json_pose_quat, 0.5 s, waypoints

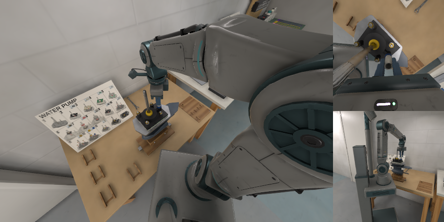R 325 250 340, 1 0 -100, 98 18 1, 20. Base. Head 9 55. Camera -6 161 739, 57 9 -82, 15 -99 0
{"arm": {"position": [0.325, 0.250, 0.340], "rotation": [0.001, 0.641, 0.768, 0.003], "gripper": 0.020}, "base": [0.000, 0.000, 0.000], "head": [0.153, 0.958]}

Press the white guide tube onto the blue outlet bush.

{"arm": {"position": [0.325, 0.250, 0.328], "rotation": [0.000, 0.643, 0.765, 0.001], "gripper": 0.010}, "base": [0.000, 0.000, 0.001], "head": [0.156, 0.958]}
